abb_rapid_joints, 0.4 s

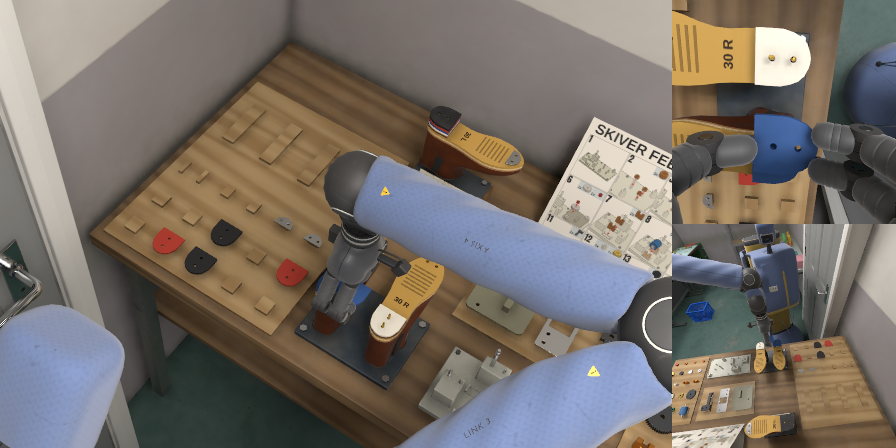R joints 144 43 -127 132 -68 27 8, 571 -238 191, 4 0 -100, -96 28 -4, 40, tips 0 -32 160, 15 30 160, -15 30 160. Torso joints 498. Base. Camera -167 -329 1384, 58 10 -81, 28 -96 8
MoveAbsJ [144.0,43.3,-127.1,131.5,-68.1,27.5,7.7], vmax, fine, tool0;
g_MoveTo 39.9;
Set_thumb [0.0,-32.2,159.5];
Set_index [15.2,30.0,159.8];
Set_middle [-15.2,30.3,159.9];
Set_torso [498.5];
Set_base [0.0,0.0,0.0];

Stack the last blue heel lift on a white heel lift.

MoveAbsJ [145.9,49.4,-131.2,132.7,-71.4,25.5,1.3], vmax, fine, tool0;
g_MoveTo 25.2;
Set_thumb [0.0,-23.6,155.7];
Set_index [15.2,23.4,157.8];
Set_middle [-15.2,23.8,158.1];
Set_torso [499.8];
